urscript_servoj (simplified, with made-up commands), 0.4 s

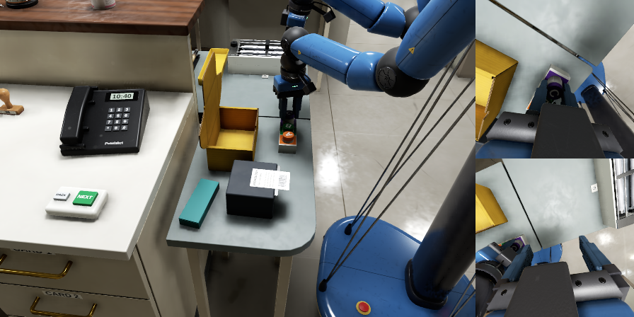R joints 2 1 115 -3 -109 -3, 453 -237 194, 13 -5 -99, 0 -100 5, 94. L joints -42 17 70 0 -88 -19, 422 -91 61, 0 0 -100, -88 -48 0, 31. Torso joints 786. Base. Camera 315 800 657, 22 -72 -66, -96 -28 -2
right: servoj([0.0283, 0.0176, 2.0127, -0.0537, -1.8998, -0.0512])
right: rq_move(0)
left: servoj([-0.7298, 0.3047, 1.2238, 0.0011, -1.5300, -0.3367])
left: rq_move(172)
set_torso([0.786])
set_base([0.000, 0.000, 0.0000])

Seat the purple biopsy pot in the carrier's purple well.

left: servoj([-0.7298, 0.3151, 1.1603, 0.0011, -1.4776, -0.3370])
left: rq_move(145)
set_base([0.000, 0.000, -0.0001])
